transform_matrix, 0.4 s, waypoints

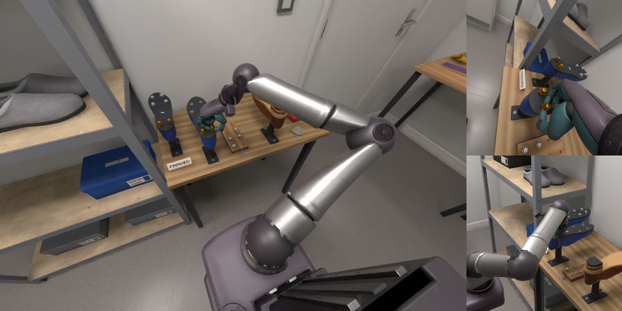R 472 3 168, 0 0 -100, 56 83 0, 6, tips 18 32 106, 18 61 108, 6 44 74, -10 41 66, -22 39 59. Base. Camera 11 122 626, 56 -25 -79, -40 -91 0
matrix: -0.829 0.560 -0.002 0.472 0.560 0.829 -0.001 0.003 0.001 -0.002 -1.000 0.168; gripper: 0.006; thumb: 0.018 0.032 0.106; index: 0.018 0.061 0.108; middle: 0.006 0.044 0.074; ring: -0.010 0.041 0.066; little: -0.022 0.039 0.059
base: 0.000 0.000 0.000

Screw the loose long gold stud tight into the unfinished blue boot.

matrix: -0.096 0.995 -0.002 0.469 0.995 0.096 0.000 0.002 0.000 -0.002 -1.000 0.168; gripper: 0.000; thumb: 0.019 0.040 0.102; index: 0.020 0.052 0.103; middle: 0.006 0.044 0.069; ring: -0.010 0.041 0.060; little: -0.020 0.039 0.054
